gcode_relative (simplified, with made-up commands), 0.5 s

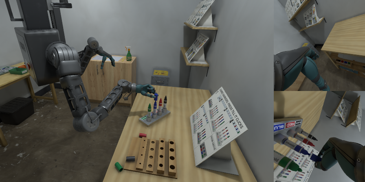R 496 -431 192, 16 -98 -14, 99 16 0, 8, tips 15 30 124, 15 61 125, 7 45 62, -11 43 56. L 454 70 270, 0 0 -100, -100 0 0, 96, tips 15 12 123, 21 -106 124, 4 -106 125, -13 -107 122. Camera -189 -1026 669, 59 67 -44, 76 -65 2

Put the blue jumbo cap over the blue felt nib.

T1 G91 G1 X0.1 Y-0.6 Z-25.7 A-0.3 B-0.4 C0.0 S0.0
